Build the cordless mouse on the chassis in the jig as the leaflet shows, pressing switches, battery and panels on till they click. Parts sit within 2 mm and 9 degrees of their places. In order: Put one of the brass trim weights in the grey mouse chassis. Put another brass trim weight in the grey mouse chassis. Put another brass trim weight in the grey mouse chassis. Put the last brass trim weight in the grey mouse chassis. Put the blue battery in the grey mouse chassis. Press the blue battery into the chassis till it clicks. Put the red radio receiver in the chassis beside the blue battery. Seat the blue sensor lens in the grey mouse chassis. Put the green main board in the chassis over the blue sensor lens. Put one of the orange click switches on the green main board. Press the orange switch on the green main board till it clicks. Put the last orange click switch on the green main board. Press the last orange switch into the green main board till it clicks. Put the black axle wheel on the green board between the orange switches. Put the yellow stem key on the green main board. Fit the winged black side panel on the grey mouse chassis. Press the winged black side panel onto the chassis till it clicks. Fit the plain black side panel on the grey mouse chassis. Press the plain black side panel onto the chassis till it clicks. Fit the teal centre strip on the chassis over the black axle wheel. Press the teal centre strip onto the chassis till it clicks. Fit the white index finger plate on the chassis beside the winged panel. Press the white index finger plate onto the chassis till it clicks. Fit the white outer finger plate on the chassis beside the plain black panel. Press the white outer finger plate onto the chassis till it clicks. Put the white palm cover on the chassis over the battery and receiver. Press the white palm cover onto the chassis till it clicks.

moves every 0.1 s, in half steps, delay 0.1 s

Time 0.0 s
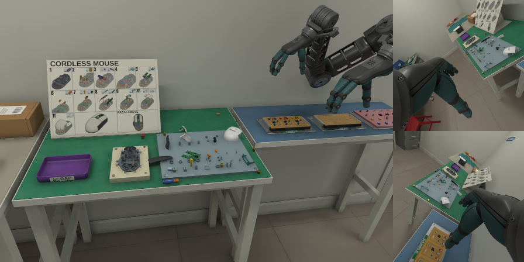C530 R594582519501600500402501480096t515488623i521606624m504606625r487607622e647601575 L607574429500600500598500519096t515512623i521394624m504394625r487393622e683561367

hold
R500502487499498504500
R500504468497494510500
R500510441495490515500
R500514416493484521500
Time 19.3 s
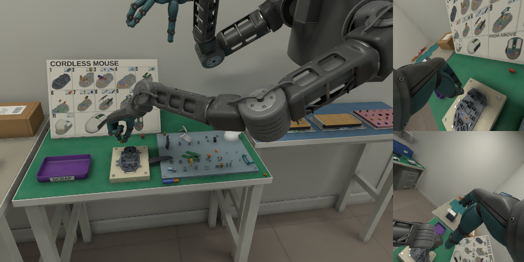C530 R472538455466592483417462459096t515488623i521606624m504606625r487607622e516570534 L443625455493600502595507468000t515463625i516443626m507457569r490459561e540565391

hold
R497506501498500499500 L503500497500502500500
R486530504492500498500 L519500479500510500500t502494498
R472560508486500498500 L539504456500520500500
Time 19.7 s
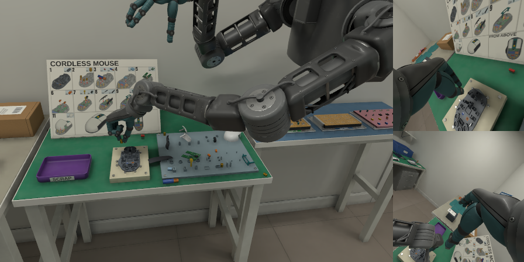C530 R471539455466592482417462459096t515488623i521606624m504606625r487607622e516570534 L443625454493600502594507467000t515463625i516443626m507457569r490459561e540565391

R460588508482500496500 L559520433500530500500
R451606510482500496500 L565534428500536500500
R446614512484500497500 L549546444500530500500
R446616512486500498500 L526546470501518498500
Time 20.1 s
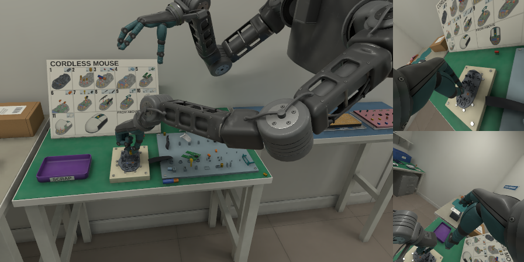C530 R464554456468591473416460463096t515488623i521606624m504606625r487607622e525580542 L452628443493600503587508451000t516463625i516443626m507457569r490459561e547567376

R446616512488500498500 L509532492
R446616512490500499500 L503514499
R446614510490500499500
R446614510490500499500e525514514
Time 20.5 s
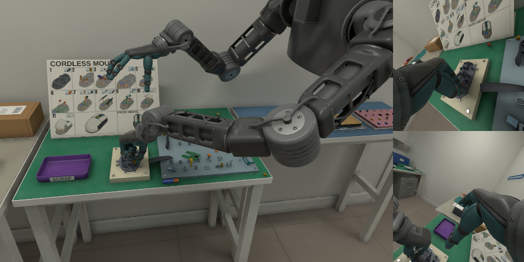C530 R452580458470589465415458467096t515488623i521606624m504606625r487607622e535588548 L456635439494600504583507444000t516463625i516443626m507457569r490459561e550568373

R446614512492500500500e518510510
R446616512492500500500e512508502
R446614510492500500500e505506491
R449610509492502500500e496500486
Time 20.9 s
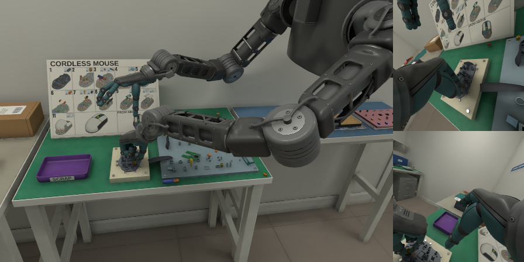C530 R441604461471586459415457469096t515488623i521606624m504606625r487607622e539591550 L456635439494600504583507445000t516463625i516443626m507457569r490459561e550568373

R458592508494502498500e492498487
R468566507496500499500e489496488
R482534503e494498492
Re499498496
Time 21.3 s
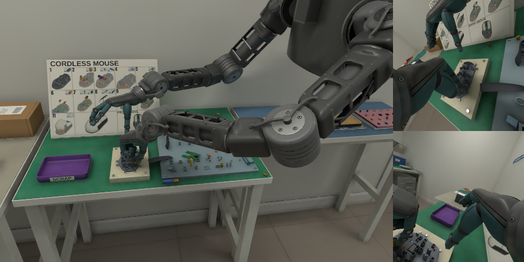C530 R433621462472585456415457471096t515488623i521606624m504606625r487607622e538590547 L456635439494600504583507445000t516463625i516443626m507457569r490459561e550568373

hold
hold
hold
R500500500 L499500502499500502500
L501502503499500504500
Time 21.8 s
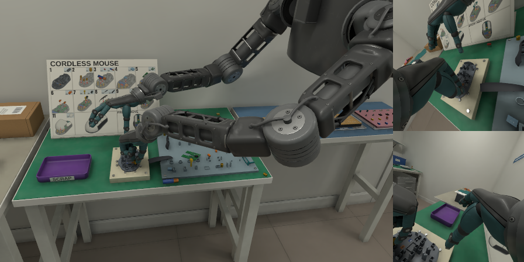C530 R433621462472585456415457471096t515488623i521606624m504606625r487607622e538590547 L456635439494600503583507445000t516463625i516443626m507457569r490459561e550568373

L501504503
L502506501499500502500
L498506499
L500506500t500494498
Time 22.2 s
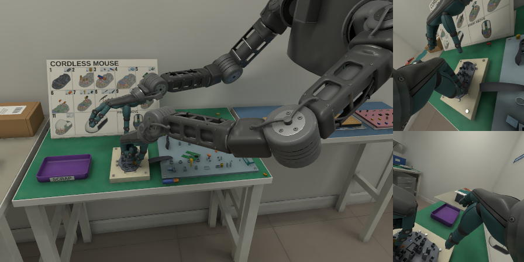C530 R433621462472585456415457471096t515488623i521606624m504606625r487607622e538590547 L456636440492600503583509444000t516463625i516443626m507457569r490459561e550569373

L500506500
L502500501
hold
hold
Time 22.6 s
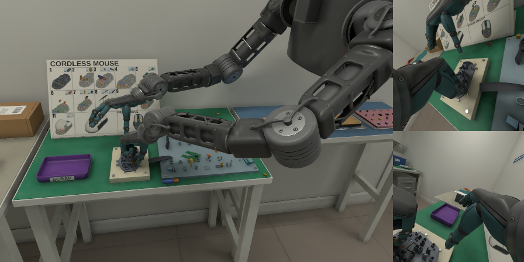C530 R433621462472585456415457471096t515488623i521606624m504606625r487607622e538590547 L456636440491600503583509444000t515463624i516443626m507457569r490459561e550569373

hold
hold
hold
L500498500
L500496500
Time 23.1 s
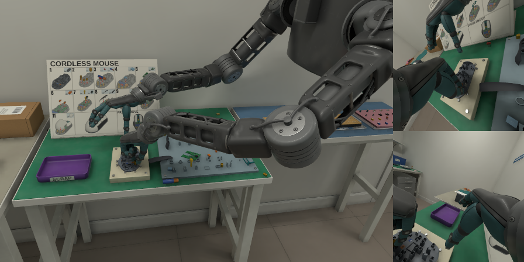C530 R433621462472585456415457471096t515488623i521606624m504606625r487607622e538590547 L456636440492600503583509444000t515463624i516443626m507457569r490459561e550569373

L501496498499500497500
L501496498495500494500
hold
hold
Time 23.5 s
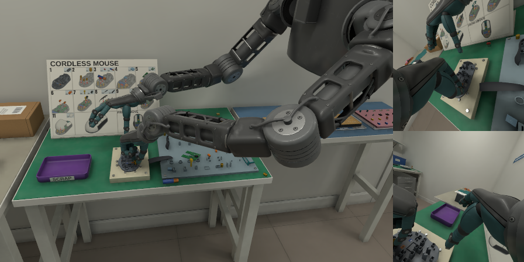C530 R433621462472585456415457471096t515488623i521606624m504606625r487607622e538590547 L456635439493600502583506444000t515463624i516443626m507457569r490459561e550568373

hold
hold
hold
L499502502
hold
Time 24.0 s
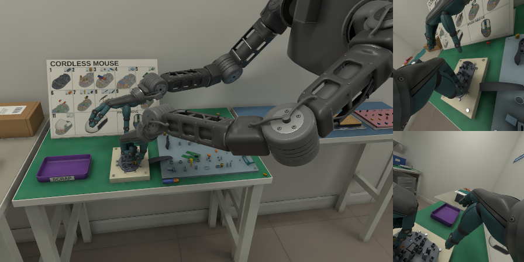C530 R433621462472585456415457471096t515488623i521606624m504606625r487607622e538590547 L456635439494600501583505444000t515463624i516443626m507457569r490459561e550568374

L500506500
L500506500
L500506500
L500504500
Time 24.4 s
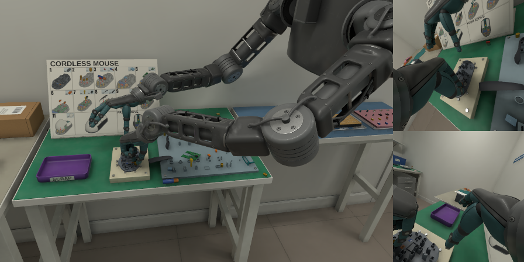C530 R433621462472585456415457471096t515488623i521606624m504606625r487607622e538590547 L456636440494600501583505444000t515463624i516443626m507457569r490459561e550568374

hold
hold
Lt500497499i500503499
Lt499500500i500501500
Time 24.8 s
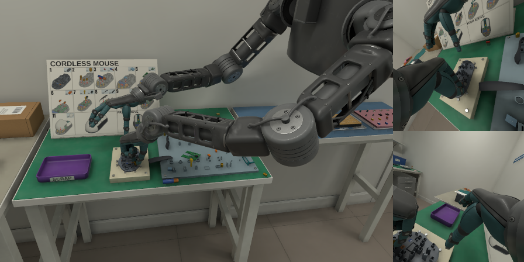C530 R433621462472585456415457471096t515488623i521606624m504606625r487607622e538590547 L456636440494600501583506444000t515463624i516443626m507457569r490459561e550568374

Lt500502500i500498500
Lt500503500i500496500
hold
hold
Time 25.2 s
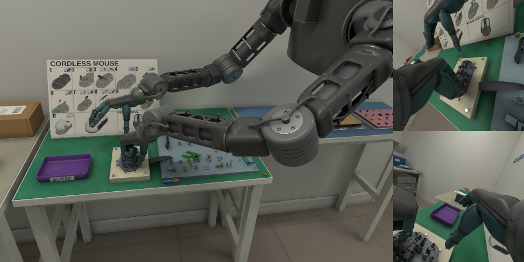C530 R433621462472585456415457471096t515488623i521606624m504606625r487607622e538590547 L456636440494600501583506444001t515466625i516442625m507457569r490459561e550568374

Li499497501
Li499497500
L500496500
L500488500
L500476500m500500501
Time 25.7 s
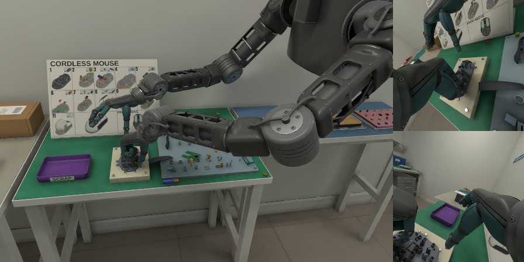C530 R433621462472585456415457471096t515488623i521606624m504606625r487607622e538590547 L456636439494600501583505444004t515467625i516439626m507457569r490459561e550568374

L502466501i500501500m500500502r500501503
L502468501r500501504
Lm500500502r500501504
Li500501500m500500502
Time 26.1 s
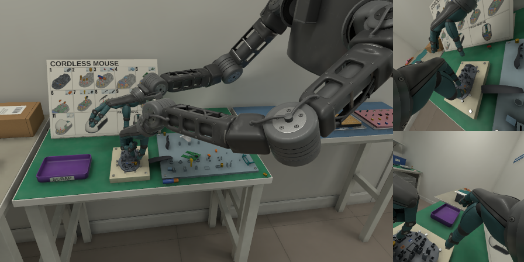C530 R433621462472585456415457471096t515488623i521606624m504606625r487607622e538590547 L457630440494600501583506444004t515467625i516439626m507457570r490460564e550567372

Lm499500502
Lm499500502r500500501
L500498500m500500502
L500490500
L501482498
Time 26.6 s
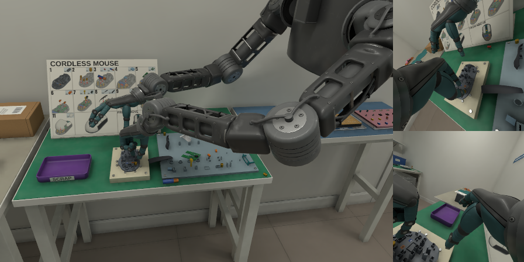C530 R433621462472585456415457471096t515488623i521606624m504606625r487607622e538590547 L457630440494600501583505444003t515467625i516439626m506457573r490460566e550567372

L501476498
L501478498
L500484500
hold
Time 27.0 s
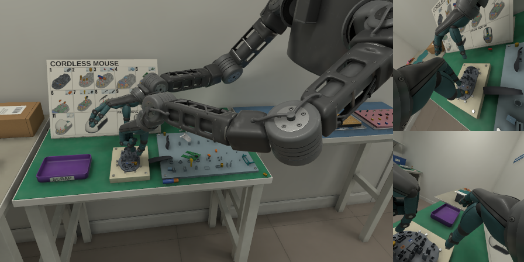C530 R433621462472585456415457471096t515488623i521606624m504606625r487607622e538590547 L457626439494600501583505444003t515467625i516439626m507457574r490460566e550565371

hold
hold
B504500500
B517499500
B531499500
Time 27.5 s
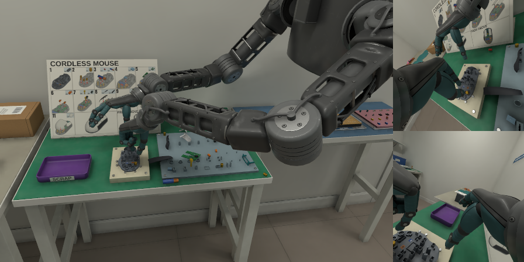C530 R433621462472585456415457471096t515488623i521606624m504606625r487607622e537590547 L457625439494600501583505444003t515467625i516439626m507457574r490460566e549565370

B539500500
B535500499
B520500499
hold
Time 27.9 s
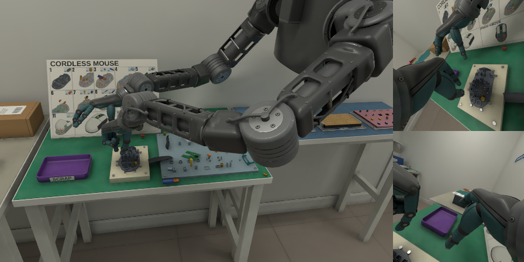C530 R420621460471585456415456471096t515488623i521606624m504606625r487607622e524590544 L444625437494600501583506444003t515467625i516439626m507457574r490460566e536565368

hold
hold
hold
hold
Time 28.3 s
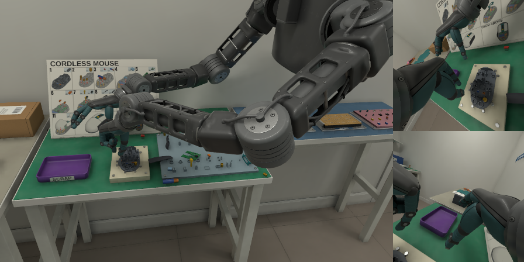C530 R419622460472585456414457471096t515488623i521606624m504606625r487607622e523590544 L443626437494600501583505444003t515467625i516439626m507457574r490460566e535565368

hold
hold
hold
R510500520494508494500 L516498524506492502500t500503500i499497500
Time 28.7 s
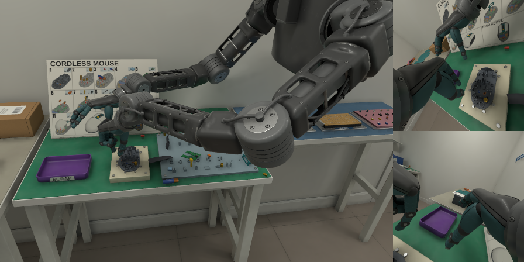C530 R418621459472585456415457471096t515488623i521606624m504606625r487607622e523590544 L442625437494600501583505444003t515467625i516439626m507457574r490460566e535565368

R525502541486518485500 L536496553512482502500t500504500i499496500
R542504568481528475500 L558498583522468503500
R549504578475532471500 L569498601529458501500i500498500
R551502585474534469500 L573498609534452500500
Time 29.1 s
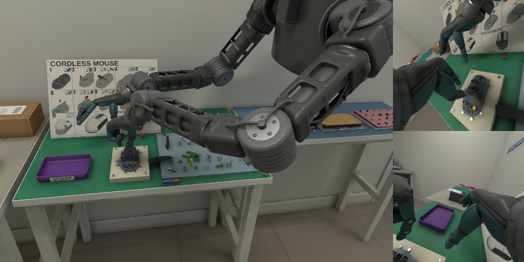C530 R423621466474584452408463484096t515488623i521606624m504606625r487607622e530594547 L448625446493599508589510455008t515470625i515436626m507457574r490460566e538570369

R550504583476534469500 L574500611534454498500
R540502567483528474500 L574506611534454498500
R529502547488520479500 L571512608533454494500
R514500523493510489500 L566524603537454490500e560566590
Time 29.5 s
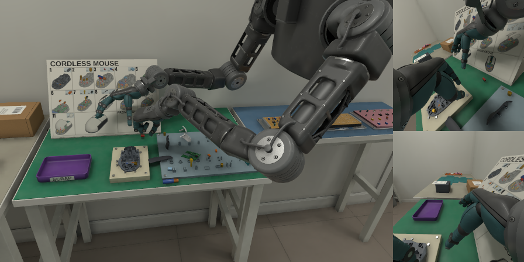C530 R432621481479581445402480509096t515488623i521606624m504606625r487607622e545599551 L461625466489596525597516484009t515470625i515436625m507457574r490460566e548586380

R503500509 L557536591537454489500e563556587
L541548563528466492500e552538567
L524548537516482495500e535522542
L508532515e516508517
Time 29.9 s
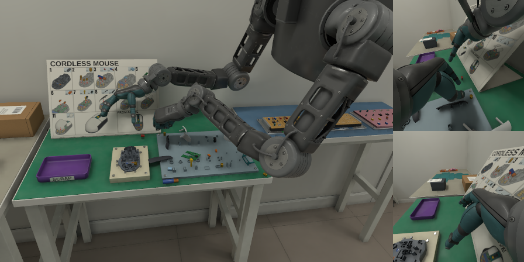C530 R434622485481580443402487516096t515488623i521606624m504606625r487607622e547599552 L474632488484588545598507520009t515470625i515436625m507457574r490460566e560598397

L503512505502498501500e505504506
hold
hold
hold
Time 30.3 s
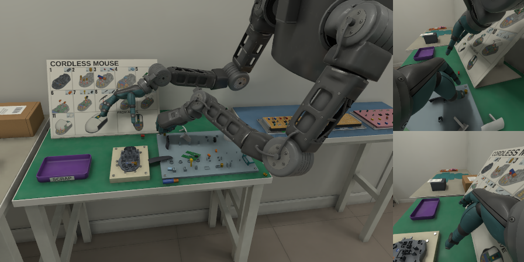C530 R434622485481580443402487515096t515488623i521606624m504606625r487607622e547599552 L476636490483587547597506523009t515470625i515436625m507457574r490460566e562599399

L498504508
L495508517
L495516522
L496522520
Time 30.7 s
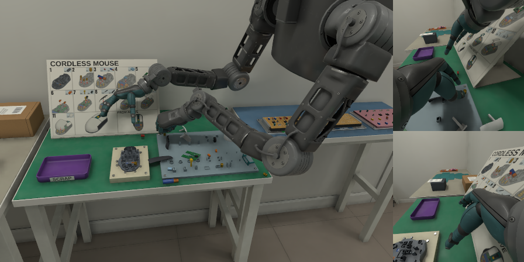C530 R434622485481580443402487515096t515488623i521606624m504606625r487607622e547599552 L475637491483587547597506523009t515470625i515436625m507457574r490460566e561599401

L496524511
L497520503
L500512500
hold
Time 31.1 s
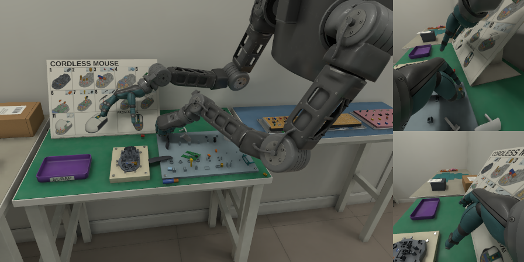C530 R434622485481580443402487515096t515488623i521606624m504606625r487607622e547599552 L474641494483587547597506523009t515470625i515436625m507457574r490460566e561599404

L500502500
hold
hold
Lt500494500i500505500
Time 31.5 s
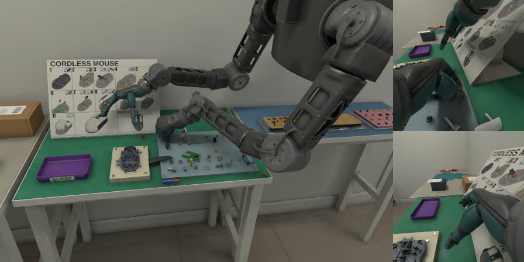C530 R434621485481580443402487515096t515488623i521606624m504606625r487607622e547599552 L474642494483587547597506523009t515470625i515436625m507457574r490460566e561599404

hold
Lt500494500i500505500
Lt500495500i501506500
Lt500495500i501505500
